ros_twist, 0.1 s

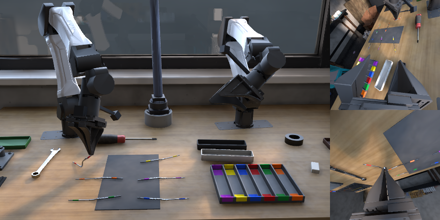R 284 -223 44, 46 -17 -87, 45 89 7, 3. L 230 146 171, 41 -77 -50, -83 -9 -54, 75. Camera 1215 -147 505, -93 13 -35, 14 99 0

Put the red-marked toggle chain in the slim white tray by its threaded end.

right_twist: {linear: {x: 0.012, y: 0.026, z: 0.160}, angular: {x: -0.02, y: -0.01, z: 0.56}}
right_gripper: {position: 0.002}
left_twist: {linear: {x: 0.000, y: 0.000, z: 0.000}, angular: {x: 0.00, y: 0.00, z: 0.00}}
left_gripper: {position: 0.075}
